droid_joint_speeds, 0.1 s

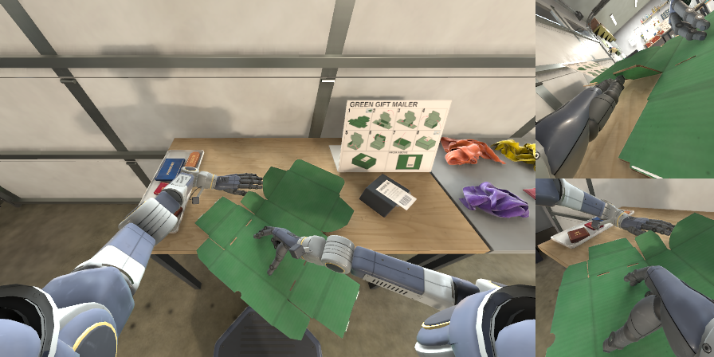R joints 70 51 -129 115 34 -27 61, 322 11 803, -24 63 -74, 94 34 -1, 96, tips 15 -12 123, 24 106 124, 6 106 126, -10 41 66, -22 39 60. L joints 13 59 -58 4 126 -88 -119, 576 96 753, 0 -56 -83, -2 83 -56, 29, tips 55 -104 74, 26 -143 97, 3 -152 103, -18 -145 97, -40 -123 85. Torso joints 543. Base. Head 0 49. Camera 111 0 1401, 66 0 -75, 0 -100 0

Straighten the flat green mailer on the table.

[0.00, 0.00, 0.00, 0.00, 0.00, 0.00, 0.00, 0.00, 0.000, 0.000, 0.000, 0.000, 0.000, 0.000, 0.000, 0.009, 0.003, 0.000, 0.000, 0.000, 0.000, 0.000, 0.000, 0.00, 0.00, 0.00, 0.01, 0.00, 0.00, 0.00, 0.69, -0.013, -0.001, -0.001, 0.000, 0.000, 0.000, 0.000, 0.000, 0.000, 0.000, 0.000, 0.000, 0.000, 0.000, 0.000, 0.000, 0.000, 0.000, 0.00, 0.00, 0.00]
